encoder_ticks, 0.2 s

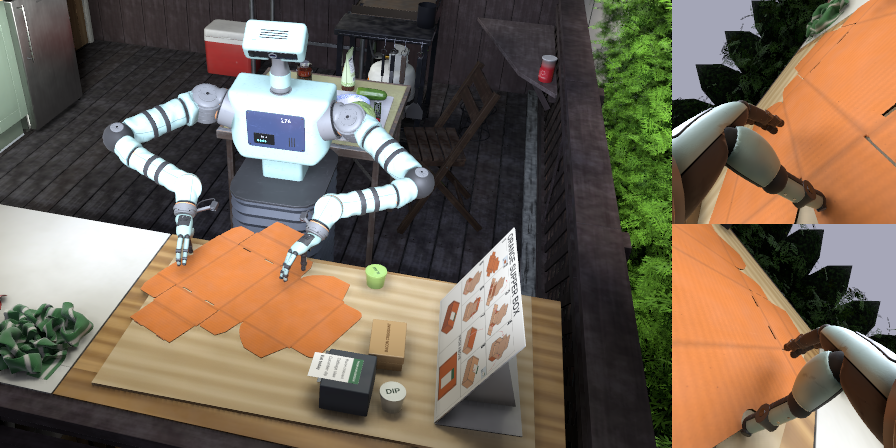R joints 74 60 -77 116 41 -71 103, 554 -136 33, 31 5 -95, 93 17 31, 81, tips 16 -11 102, 18 89 104, 3 90 105. L joints 54 65 -53 114 49 -55 66, 554 175 37, 28 -12 -95, -88 37 -31, 81, tips 15 11 103, 18 -89 104, 3 -90 105. Torso joints 244. Base. Camera 2070 556 1263, -81 -15 -56, -20 98 4
2885,2731,1171,3366,2519,1240,3224,81,16,-11,102,18,89,104,3,90,105,2661,2782,1445,3345,2607,1427,2800,81,15,11,103,18,-89,104,3,-90,105,244,0,0,2048

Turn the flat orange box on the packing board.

2866,2735,1177,3440,2516,1179,3261,81,17,-11,102,18,89,104,3,90,105,2665,2777,1445,3311,2606,1445,2784,81,13,10,103,18,-89,104,3,-90,105,244,0,0,2048
